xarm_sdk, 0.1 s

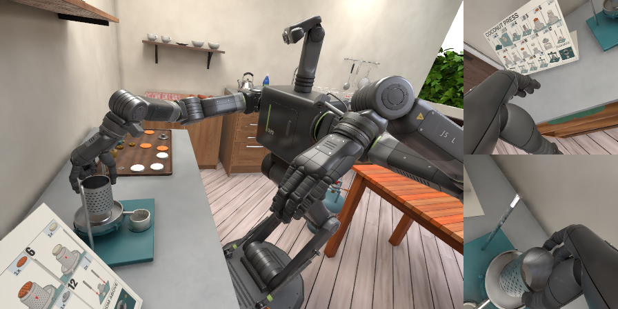R 684 0 172, -1 -1 -100, 98 18 -1, 43, tips 15 6 124, 15 84 125, 6 45 63, -10 42 56, -22 42 51. L 345 368 294, 0 0 -100, -100 1 0, 96, tips 15 12 123, 21 -106 124, 4 -106 125, -13 -107 122, -28 -104 102. Base. Camera 657 587 535, -50 -76 -42, -86 49 13
right.set_servo_cartesian([684.2, -0.5, 172.0, -179.1, 0.4, 100.5])
right.set_gripper_position(383)
right.move_thumb(15.1, 6.2, 124.4)
right.move_index(15.2, 84.1, 125.4)
right.move_middle(6.3, 44.8, 63.0)
right.move_ring(-10.3, 42.2, 56.3)
right.move_little(-21.8, 41.7, 51.2)
left.set_servo_cartesian([344.8, 367.8, 293.8, 179.9, 0.0, -90.4])
left.set_gripper_position(850)
left.move_thumb(15.1, 12.0, 123.1)
left.move_index(21.1, -105.7, 124.2)
left.move_middle(4.0, -106.2, 125.3)
left.move_ring(-12.5, -106.9, 121.6)
left.move_little(-28.1, -104.4, 102.2)
base.move(0.0, 0.0, 0.0)

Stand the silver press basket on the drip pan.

right.set_servo_cartesian([686.6, -1.4, 157.7, -179.7, 0.2, 100.5])
right.set_gripper_position(246)
right.move_thumb(15.1, 18.2, 124.4)
right.move_index(15.8, 72.6, 125.5)
right.move_middle(6.3, 44.9, 63.0)
right.move_ring(-10.5, 42.4, 56.0)
right.move_little(-21.1, 40.8, 51.8)
left.set_servo_cartesian([344.5, 367.3, 294.0, 179.9, 0.0, -90.4])
base.move(0.2, 0.1, 0.0)
